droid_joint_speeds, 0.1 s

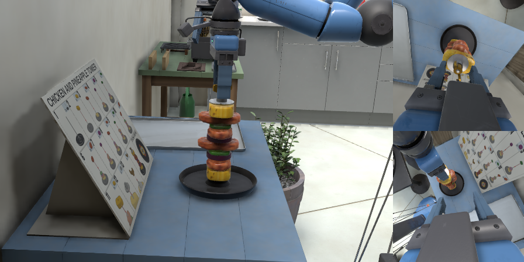R joints -1 28 96 32 -106 -51, 617 -92 328, 22 51 -83, 92 -40 0, 69. L joints -17 37 71 0 -108 -166, 615 53 231, 0 0 -100, 5 100 0, 58. Torso joints 800. Base. Camera 834 1133 474, -14 -94 -30, -99 14 3

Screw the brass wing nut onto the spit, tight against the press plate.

[0.00, 0.00, -0.01, 0.00, 0.00, 0.00, 0.27, 0.00, 0.00, -0.02, 0.00, 0.01, 0.92, 0.38, 0.000, 0.000, 0.000, 0.00]
